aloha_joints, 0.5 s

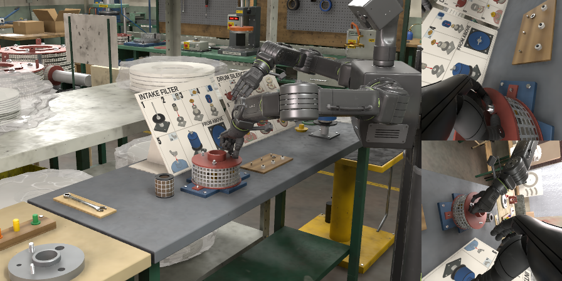R joints 96 59 -79 124 82 -57 -21, 490 -125 232, 53 -8 -84, 16 99 0, 72, tips 13 -3 104, 18 82 105, 4 81 105, -11 82 102, -23 82 89. L joints 101 40 -111 110 79 -38 4, 507 60 82, 16 9 -98, -37 93 2, 8, tips 14 -24 90, 15 -54 91, 6 -37 61, -8 -34 53, -18 -32 48. Torso joints 643. Base. Camera 388 1690 614, 11 -95 -28, -99 -12 1
[1.759, 0.704, -1.941, 1.924, 1.382, -0.669, 0.073, 0.10, 0.014, -0.024, 0.090, 0.015, -0.054, 0.091, 0.006, -0.037, 0.061, -0.008, -0.034, 0.053, -0.018, -0.032, 0.048, 1.668, 1.027, -1.380, 2.172, 1.436, -0.994, -0.374, 0.90, 0.013, -0.003, 0.104, 0.018, 0.082, 0.105, 0.004, 0.081, 0.105, -0.011, 0.082, 0.102, -0.023, 0.082, 0.089, 0.643, 0.000, 0.000, 0.000]

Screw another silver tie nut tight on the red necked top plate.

[1.744, 0.540, -1.913, 2.030, 0.887, -1.233, 1.307, 0.06, 0.015, -0.029, 0.091, 0.014, -0.054, 0.092, 0.006, -0.036, 0.062, -0.008, -0.034, 0.055, -0.018, -0.033, 0.050, 1.666, 1.027, -1.381, 2.172, 1.434, -0.992, -0.374, 0.90, 0.013, -0.004, 0.104, 0.018, 0.082, 0.104, 0.004, 0.082, 0.105, -0.010, 0.081, 0.102, -0.023, 0.082, 0.089, 0.644, 0.000, 0.000, 0.000]
